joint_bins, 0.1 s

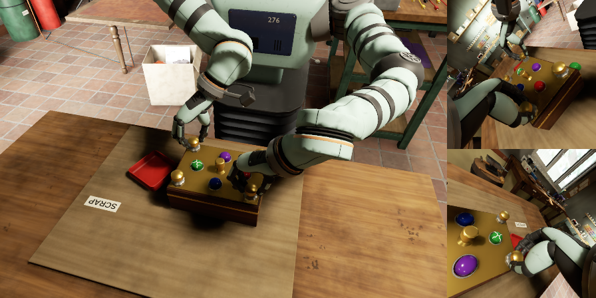R joints 134 34 -115 101 126 -97 165, 506 -76 116, 0 0 -100, 61 -79 0, 19, tips 13 23 104, 20 55 105, 6 55 105. L joints 92 37 -59 54 144 -98 -33, 605 74 116, 0 0 -100, 13 99 0, 19, tips 12 -24 104, 20 -55 105, 6 -56 105. Torso joints 210. Base. Camera 946 119 558, -68 -20 -70, -26 97 -2

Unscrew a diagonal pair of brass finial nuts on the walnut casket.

123 138 135 140 106 135 109 10 128 127 128 128 128 128 128 128 128 125 139 124 151 109 154 154 9 128 128 128 128 128 128 128 129 128 128 128 128 128
